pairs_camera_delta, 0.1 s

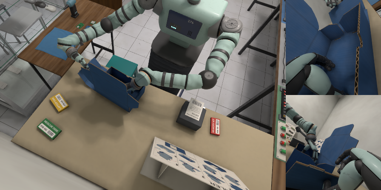R -304 -151 997, 57 68 46, 35 30 -89, 29, tips 15 12 90, 13 70 92, 5 37 63. L -100 -10 1005, -11 44 89, 97 -15 19, 65, tips 13 -1 105, 18 -78 105, 4 -79 105. Base. Camera 905, 9 -46 -88

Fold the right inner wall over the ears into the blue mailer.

R: position x=+15 y=-3 z=-24 rotation rx=-2.6 ry=-0.1 rz=-1.9 grip=+1 thumb thumb_x=+0 thumb_y=-2 thumb_z=+0 index index_x=+0 index_y=+0 index_z=+0 middle middle_x=+0 middle_y=+0 middle_z=+0 | L: position x=-1 y=+7 z=+11 rotation rx=+0.5 ry=+0.6 rz=+0.0 grip=-1 thumb thumb_x=+1 thumb_y=-4 thumb_z=+1 index index_x=+0 index_y=+0 index_z=+0 middle middle_x=+1 middle_y=-7 middle_z=+1 | base forward=+0 left=+0 turn_left=+0.0
